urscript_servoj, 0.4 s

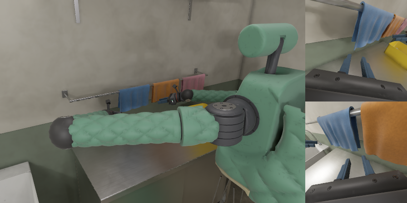R joints 51 53 -64 111 28 -28 41, 871 -165 280, 77 54 -34, 57 -82 0, 34. L joints 86 54 -107 101 43 1 38, 902 188 271, 61 -71 -34, -76 -65 0, 30. Torso joints 921. Base. Camera -270 881 948, 70 -59 -40, -64 -77 3
servoj([0.8855, 0.9223, -1.1099, 1.9449, 0.4828, -0.4862, 0.7156]) # right
rq_move(176) # right
servoj([1.4923, 0.9511, -1.8726, 1.7693, 0.7539, 0.0137, 0.6699]) # left
rq_move(187) # left
set_torso([0.921])
set_base([0.000, 0.000, 0.0000])

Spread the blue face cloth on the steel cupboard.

servoj([0.9036, 0.8512, -1.1191, 1.8790, 0.4798, -0.4942, 0.6975]) # right
rq_move(158) # right
servoj([1.4237, 0.8861, -1.7941, 1.7103, 0.7496, -0.0147, 0.6596]) # left
rq_move(177) # left
set_base([0.000, 0.000, 0.0002])
